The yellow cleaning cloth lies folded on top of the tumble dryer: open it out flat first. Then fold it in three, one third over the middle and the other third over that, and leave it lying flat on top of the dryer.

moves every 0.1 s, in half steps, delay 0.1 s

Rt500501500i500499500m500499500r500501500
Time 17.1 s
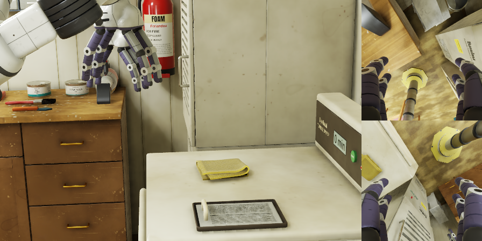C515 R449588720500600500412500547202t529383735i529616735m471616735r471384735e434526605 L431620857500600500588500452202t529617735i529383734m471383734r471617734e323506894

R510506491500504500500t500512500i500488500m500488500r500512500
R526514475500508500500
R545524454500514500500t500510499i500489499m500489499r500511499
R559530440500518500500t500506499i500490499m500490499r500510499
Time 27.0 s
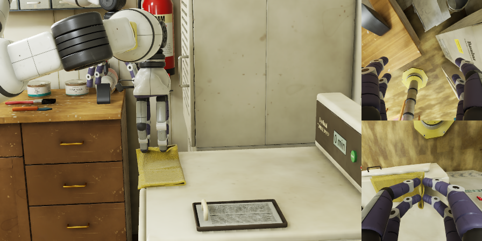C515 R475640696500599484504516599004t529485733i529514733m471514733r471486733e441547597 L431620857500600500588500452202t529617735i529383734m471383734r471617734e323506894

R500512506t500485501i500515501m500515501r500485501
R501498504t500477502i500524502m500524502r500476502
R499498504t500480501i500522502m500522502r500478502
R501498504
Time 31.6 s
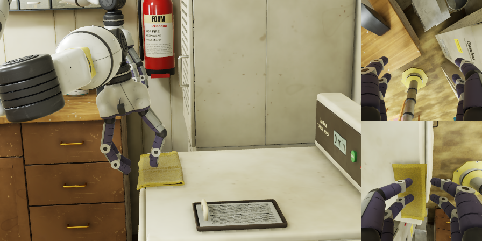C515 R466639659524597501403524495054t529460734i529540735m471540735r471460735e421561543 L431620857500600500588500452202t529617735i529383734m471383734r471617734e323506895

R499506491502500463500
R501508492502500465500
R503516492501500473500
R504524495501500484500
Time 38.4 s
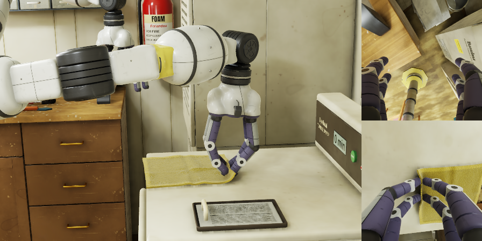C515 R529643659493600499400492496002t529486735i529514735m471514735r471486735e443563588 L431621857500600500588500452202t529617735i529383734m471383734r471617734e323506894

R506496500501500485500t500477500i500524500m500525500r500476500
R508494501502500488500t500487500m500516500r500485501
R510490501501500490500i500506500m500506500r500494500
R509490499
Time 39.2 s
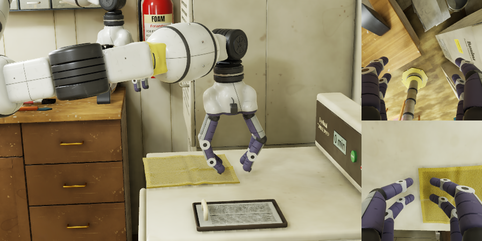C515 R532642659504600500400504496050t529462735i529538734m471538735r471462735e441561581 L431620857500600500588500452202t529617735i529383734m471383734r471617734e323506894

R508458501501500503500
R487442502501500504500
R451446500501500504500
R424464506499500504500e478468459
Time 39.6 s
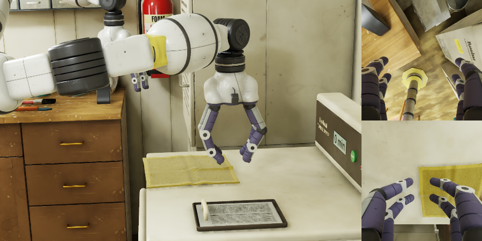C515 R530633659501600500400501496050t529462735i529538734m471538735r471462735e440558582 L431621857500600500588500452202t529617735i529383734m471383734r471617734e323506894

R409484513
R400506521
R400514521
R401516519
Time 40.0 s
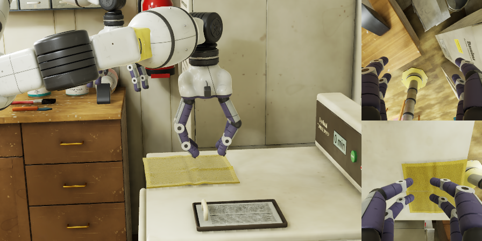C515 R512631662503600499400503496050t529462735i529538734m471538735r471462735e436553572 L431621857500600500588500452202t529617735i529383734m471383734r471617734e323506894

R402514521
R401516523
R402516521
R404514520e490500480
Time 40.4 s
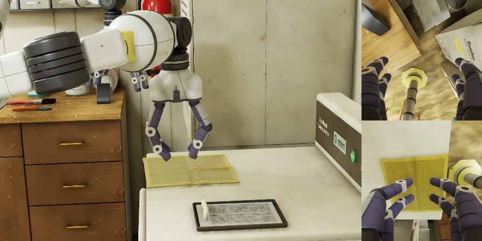C515 R492634666503600499400503496050t529462735i529538734m471538735r471462735e432553564 L431620857500600500588500452202t529617735i529383734m471383734r471617734e323506895

R416512518e491496484
R431512516e493496489
R445510513
R470506507
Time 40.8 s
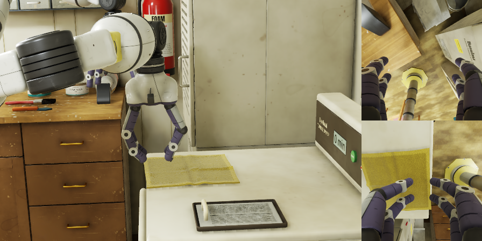C515 R476636669502600500400502496050t529462735i529538734m471538735r471462735e430552560 L431620857500600500588500452202t529617735i529383734m471383734r471617734e323506894

R489502502
hold
hold
hold
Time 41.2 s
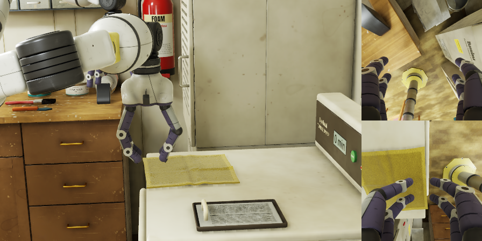C515 R473636670501600500400501496050t529462735i529538734m471538735r471462735e430552560 L431620857500600500588500452202t529617735i529383734m471383734r471617734e323506894

R484520497501494490500
R471540492503488480500
R469550491502490482500
R483544494503494491500
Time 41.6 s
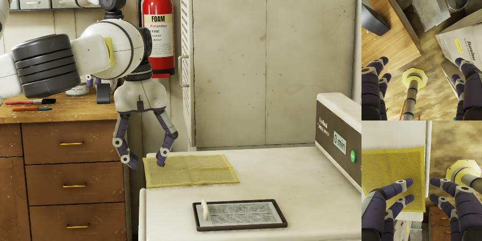C515 R470642669509600501401509491050t529462735i529538734m471538735r471462735e428553557 L431620857500600500588500452202t529617735i529383734m471383734r471617734e323506894

R496532499
R498516499
R491502501499504502500
R483502500499506502500
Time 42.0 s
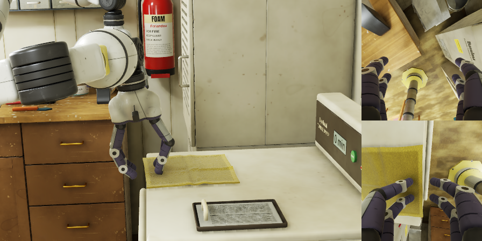C515 R468647669512599502401512490050t529462735i529538734m471538735r471462734e427556554 L431620857500600500588500452202t529617735i529383734m471383734r471617734e323506894

R479502499500506500500
R478500497500506500500
R484498499500504494500t500501500r500501500
R494496500500502487500e492486493
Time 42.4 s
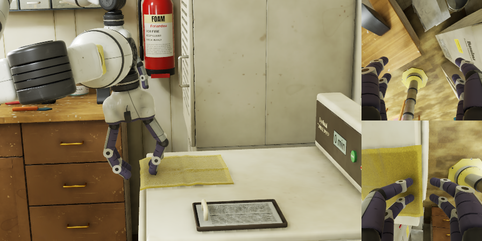C515 R464647668513599501401513495050t529462735i529538734m471538735r471462734e427556553 L431620857500600500588500452202t529617735i529383734m471383734r471617734e323506894

R498502499501500477500
R501510498500500468500
R498516499502500463500
R499518502503500461500
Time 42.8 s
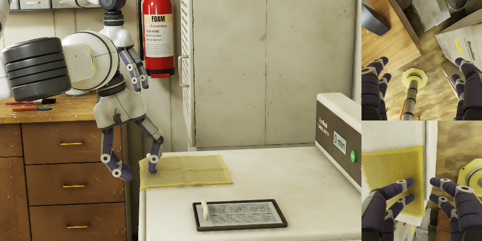C515 R465648668531595501405531495049t529463735i529538734m471538735r471463734e425554551 L431620857500600500588500452202t529617735i529383734m471383734r471617734e323506894

R498514499503498461500t500499500e499506497
R500516500502498465500e504506506
R510510501501500477500
R520504503t500501500m500499500
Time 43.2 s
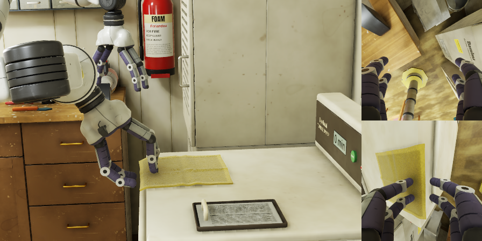C515 R466650669555583504417555496050t529462735i529538734m471538735r471463734e425555550 L431620857500600500588500452202t529617735i529383734m471383734r471617734e323506894

R519498500500500500500t500504499i500495499m500495499r500505499
R508496501t500505500i500496500m500495500r500504500
R503492499499500508500t500499500i500501500m500499500r500499500
R504486499497500520500t500502499i500497499m500496499r500503499
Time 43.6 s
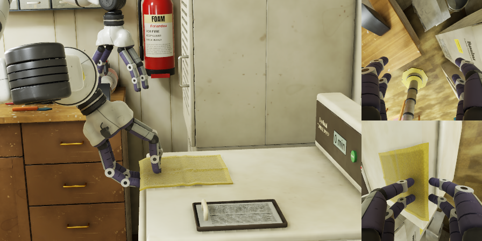C515 R469650669556583504417556496043t529466734i529534734m471534734r471466734e425556550 L431620857500600500588500452202t529617735i529383734m471383734r471617734e323506894

R506484500498500525500t500504500i500496500m500496500r500504500
R504486501499500523500t500509500i500491500r500507500
R500490500500500517500t500503501i500497501m500497501r500503501
R500490500501500515500t500504501i500496501m500496501r500503501e497492501
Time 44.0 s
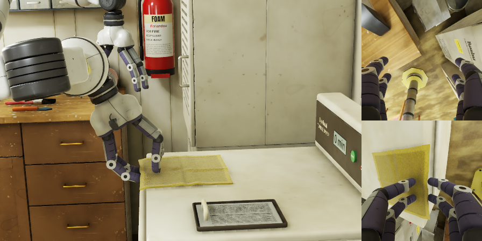C515 R469648669542591502409542495032t529471734i529530734m471531734r471470734e425554550 L431620857500600500588500452202t529617735i529383734m471383734r471617734e323505894

R502490501500500519500t500504500i500496500m500495500r500504500e499490502
R506490500499500523500t500505500i500495500m500494500r500510500e503490510
R510490501498500525500t500505500i500495500m500494500r500505500
R512490502499500523500t500505500i500490500m500494500r500505500
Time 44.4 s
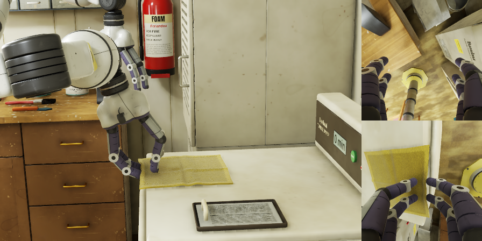C515 R469646669529596502404529495024t529476735i529525734m471525735r471477735e425552551 L431620857500600500588500452202t529617735i529383734m471383734r471617734e323505894

R510492501500500519500t500505500i500495500m500494500r500505500
R508494501500500513500t500505500i500495500m500494500
R506496500499500508500t500505500i500495500m500494500r500505500
R508496501499500508500t500505500i500495500m500494500r500505500
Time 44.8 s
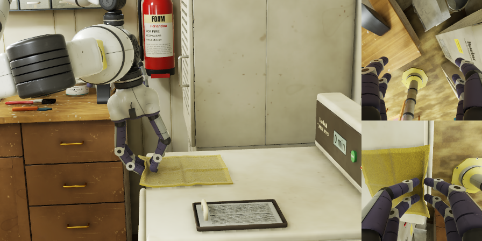C515 R470644669516599502401516495010t529482735i529518735m471518735r471482735e426553554 L431620857500600500588500452202t529617735i529383734m471383734r471617734e323505894

R506498500499500508500t500505500i500495500m500494500r500505500
R506500500499500510500t500505500i500495500m500494500r500505500
R509498499499500515500t500505500i500494500m500493499r500506500
R513492500498500518500t500506499i500493499m500492498r500507499
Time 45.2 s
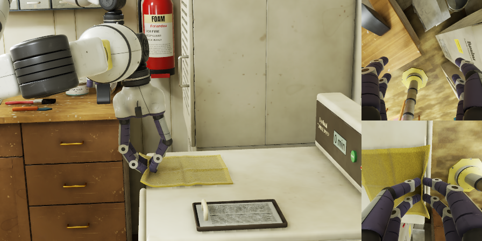C515 R471644669509600501401509494002t529487735i529515736m471513736r471485736e428553556 L431620857500600500588500452202t529617735i529383734m471383734r471617734e323506894

R516486501499500521500t500503499i500496499m500495498r500504499
R516482503500500519500t500507497i500491496m500489496r500508496
R513486500498500512500t500510496i500486494m500485494r500513495
R504496499m500484494r500514495
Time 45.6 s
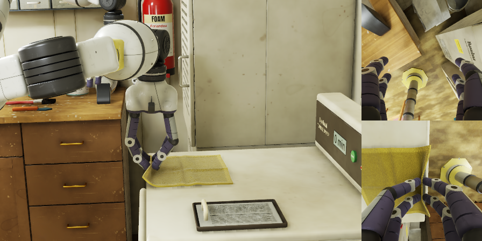C515 R474641669494600501400495494001t529487736i529514736m471513737r471486736e430555560 L431620857500600500588500452202t529617735i529383734m471383734r471617734e323505894

Rt500510496
hold
Rr500513494
Rm500485493
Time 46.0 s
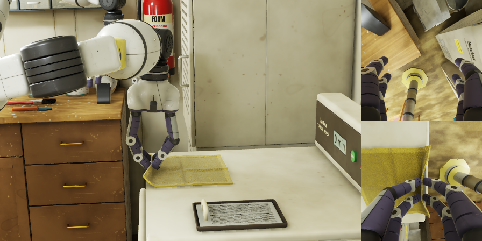C515 R474641669494600500400494494001t529488736i529514736m471513737r471486736e431554561 L431620857500600500588500452202t529617735i529383734m471383734r471617734e323506894

hold
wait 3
R523488500499502515500
R549476500497502528500
R577474503498502531500
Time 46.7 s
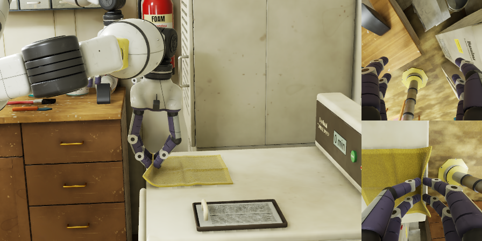C515 R476639669488599500401488495001t529488736i529514736m471513736r471486736e432555563 L430620857500600500588500452202t529617735i529383734m471383734r471617734e323506894

R587486506498500525500e537510584
R589502505e529508576
R585520506499500497500
R563540502498500489500
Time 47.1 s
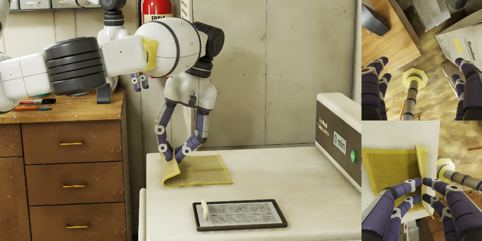C515 R493637670472596500404472495001t529488736i529514736m471513736r471486735e439557579 L431620857500600501588500452202t529617735i529383734m471383734r471617734e323505894

R537542502499500485500t500509496r500513495
R517530500t500503497i500492495m500492495r500507496
R508510501499500491500t500493498i500504497m500505497r500495498
R506496500501500492500t500486499i500513498m500514498r500487499
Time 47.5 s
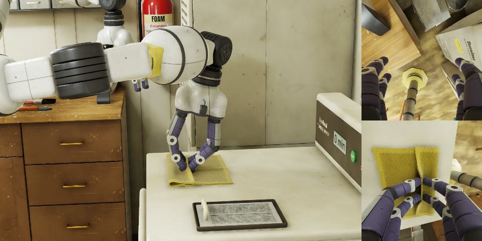C515 R500644670477597499403477495002t529487735i529514735m471513736r471486735e441560583 L431620857500600500588500452202t529617735i529383734m471383734r471617734e323506894

R506492500501500492500t500485500i500515500m500515499r500485500
R509492499500500494500i500511501m500512501r500489501
R511488499500500494500t500497501m500504501r500496501
R510476501501500490500
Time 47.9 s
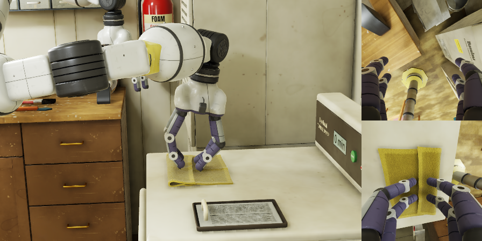C515 R502642670482598499402482495031t529472734i529528734m471528734r471472734e440559582 L431620857500600500588500452202t529617735i529383734m471383734r471617734e323506894

R506460500501500485500t500501500
R485454499500500481500
R465460498501500479500
R453474496502500482500
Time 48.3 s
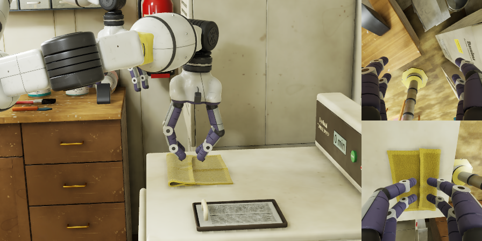C515 R502635670493600499400493495030t529472734i529528734m471528735r471472735e438554578 L431620857500600500588500452202t529617735i529383734m471383734r471617734e323506894

R459484496502500488500
R475492498i500499500
R491498501501500503500
hold
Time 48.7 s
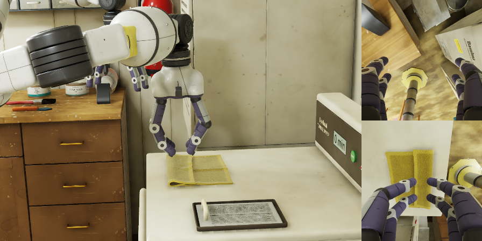C515 R495631670503600500400503495030t529473734i529528734m471528735r471472735e433550568 L431620857500600500588500452202t529617735i529383734m471383734r471617734e323506894

hold
R500518500
R501536498499502502500
R501550498499504504500e506516502
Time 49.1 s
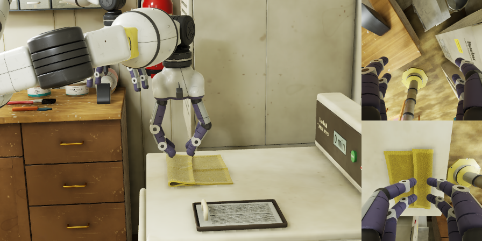C515 R495634670501600500400501495029t529473734i529528734m471528735r471472735e434551569 L430620857500600500588500452202t529617735i529383734m471383734r471617734e323506894

R503550499
R502540501
R498534499
R500520500
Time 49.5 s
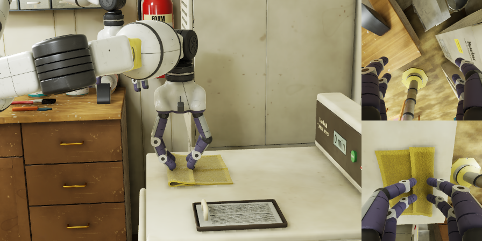C515 R495643670499600499400499497029t529473734i529528734m471528735r471472735e435555569 L431620857500600500588500452202t529617735i529383734m471383734r471617734e323505894

R500508500
hold
Rt500499500
Ri500501500
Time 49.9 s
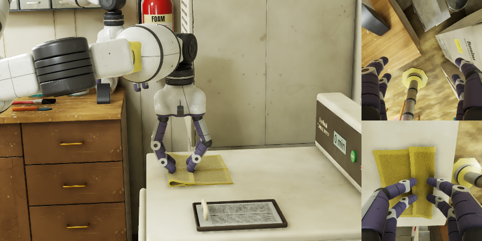C515 R495645670500600500400500497029t529473734i529527734m471528735r471472735e435556569 L431620857500600500588500452202t529617735i529383734m471383734r471617734e323505894

hold
R503504499500498500500r500500499
R519504500499484502500
R537504502501468503500t500499501
R549504504502460501500
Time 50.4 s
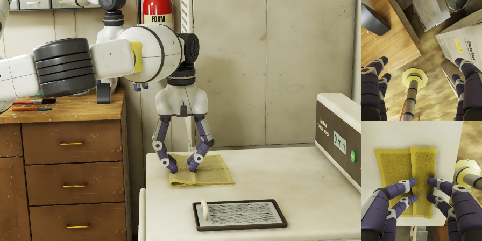C515 R498645670499600500401499490030t529472734i529528734m471528735r471473734e435556569 L430620857500600500588500452202t529617735i529383734m471383734r471617734e323505894

R550504502501460498500i500500501m500500499r500499501
R547504504499460497500r500498501
R546504503499458497500m500501499
R531504502501448498500m500501500
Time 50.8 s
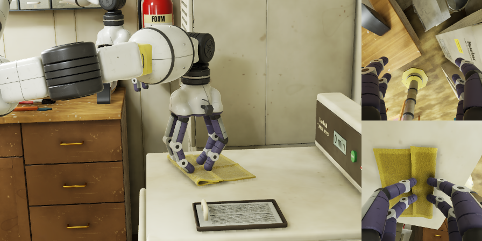C515 R507645670498600500408498462030t529473735i529528735m471528734r471472734e438559575 L430620857500600500588500452202t529617735i529383734m471383734r471617734e323505894

R513504500501438498500
R501504498501434496500r500499501
R500504500501430496500
R500504500501432498500m500500501
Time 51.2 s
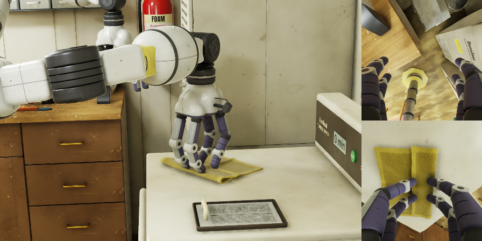C515 R510645670499600500433499426030t529472735i529528735m471528734r471471735e439561577 L431620857500600500588500452202t529617735i529383734m471383734r471617734e323505894

R500504500500432500500i500500499
R500504500500430500500
R500504500500430500500
R499504502500430500500i500501500
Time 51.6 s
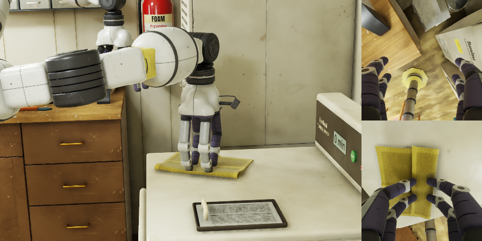C515 R510645670499600500476500403030t529472735i529527734m471527734r471471735e440563576 L431620857500600500588500452202t529617735i529383734m471383734r471617734e323505894

R499504502500432500500t501498500m500501501r500501500
R500504500500432500500
R498504499500432500500i500501501
R498504499500432500500t500499500
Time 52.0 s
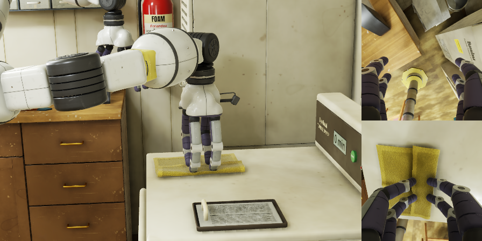C515 R510645670500600500525500403031t530471735i529528734m471527735r471472735e440565576 L431620857500600500588500452202t529617735i529383734m471383734r471617734e323505894

R500504500500432500500m500502500
R500504500500430500500t499500500
R500504500499432502500
R499504502499432502500
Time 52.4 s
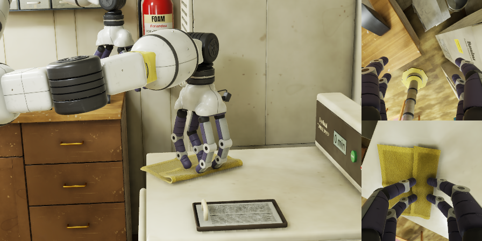C515 R510645670500600500568500427031t530471734i529529735m471528735r471472735e440567576 L431620857500600500588500452202t529617735i529383734m471383734r471617734e323505894

R499504502502432501500
R500504500502430501500i500499500
R500504500500430500500r500500499
R489504501500436500500t500501500
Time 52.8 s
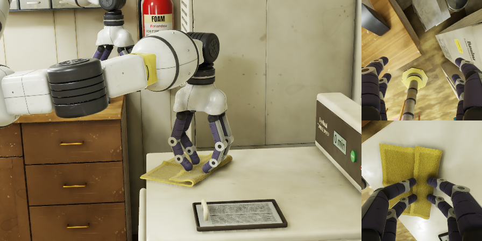C515 R510645670499600500594501467031t529471734i529528735m471528734r471472735e440569576 L430620857500600500588500452202t529617735i529383734m471383734r471617734e323505894

R468504500500448500500
R451502496500458500500
R444502496500460500500r500499501
R454504497501468503500
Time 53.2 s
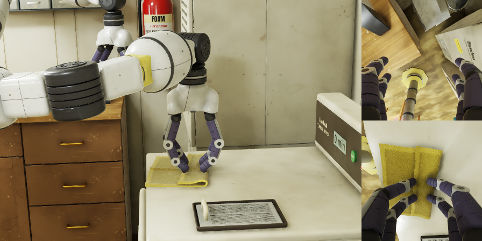C515 R503645670500600500600500503030t529473734i529528735m471529735r471473734e439570573 L431620857500600500588500452202t529617735i529383734m471383734r471617734e323506894

R473504499501482504500
hold
Rm500500501
hold
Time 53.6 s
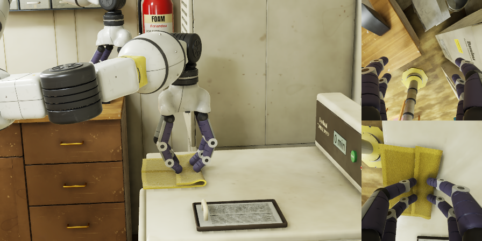C515 R499645670500600500599500515030t529473734i529528735m471529735r471473734e438570569 L431620857500600500588500452202t529617735i529383734m471383734r471617734e323506894

R500492500500500500500t500490500i500511500m500510500r500487501
R500478500i500513500m500512500r500485501
R491466501i500513500m500513500r500485501
R470466500499502502500i500503500m500504500r500496500
